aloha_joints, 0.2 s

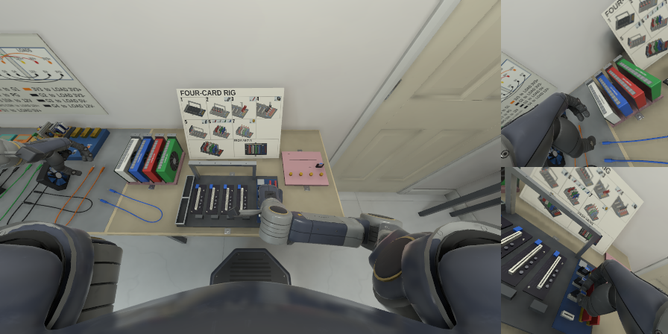R joints 44 34 -120 124 -11 -100 83, 321 -45 61, 5 2 -100, 100 -7 5, 0, tips 15 38 124, 16 55 125, 7 45 63, -10 43 56, -21 40 54. L joints 103 71 -72 92 81 -73 -17, 391 531 208, 0 0 -100, -100 0 0, 37, tips 15 -21 124, 24 -73 125, 7 -73 125, -10 -40 66, -22 -39 60. Torso joints 619. Base. Head 0 57. Camera 102 2 647, 54 0 -84, 0 -100 0
[1.792, 1.242, -1.249, 1.608, 1.414, -1.267, -0.289, 0.38, 0.015, -0.021, 0.124, 0.024, -0.073, 0.125, 0.007, -0.073, 0.125, -0.010, -0.040, 0.066, -0.022, -0.039, 0.060, 0.770, 0.588, -2.086, 2.156, -0.190, -1.754, 1.456, 0.00, 0.015, 0.038, 0.124, 0.016, 0.055, 0.125, 0.007, 0.045, 0.063, -0.010, 0.043, 0.056, -0.021, 0.040, 0.054, 0.619, 0.000, 0.000, 0.000, -0.001, 0.999]

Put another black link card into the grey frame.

[1.792, 1.242, -1.249, 1.607, 1.414, -1.267, -0.290, 0.38, 0.015, -0.021, 0.124, 0.024, -0.073, 0.125, 0.007, -0.073, 0.125, -0.010, -0.040, 0.066, -0.021, -0.039, 0.060, 0.756, 0.578, -2.074, 2.149, -0.196, -1.771, 1.451, 0.00, 0.017, 0.051, 0.119, 0.018, 0.042, 0.120, 0.007, 0.045, 0.063, -0.010, 0.044, 0.056, -0.020, 0.040, 0.054, 0.619, 0.000, 0.000, 0.000, -0.003, 0.998]
